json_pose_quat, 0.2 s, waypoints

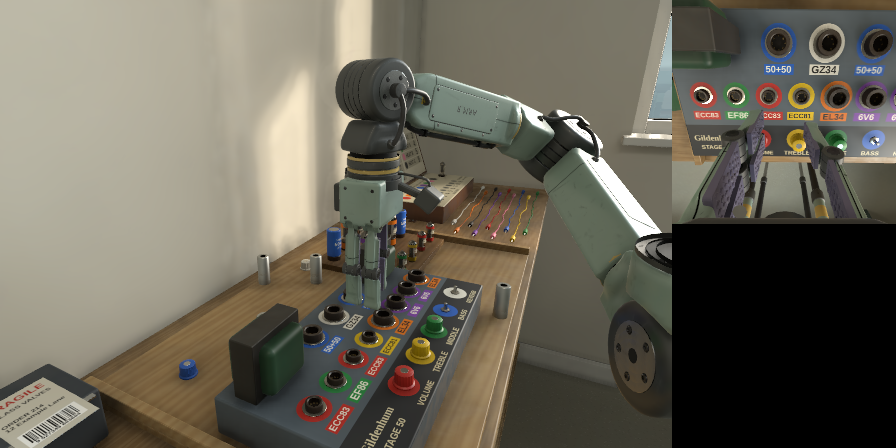R 565 -1 176, 0 0 -100, 1 -100 0, 40. Base. Camera 367 463 432, 45 -83 -32, -88 -47 -1
{"arm": {"position": [0.565, -0.001, 0.176], "rotation": [0.000, 1.000, 0.003, -0.002], "gripper": 0.040}, "base": [0.000, 0.000, 0.000]}

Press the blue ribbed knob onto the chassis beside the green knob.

{"arm": {"position": [0.613, 0.020, 0.181], "rotation": [0.001, 1.000, 0.004, 0.000]}}
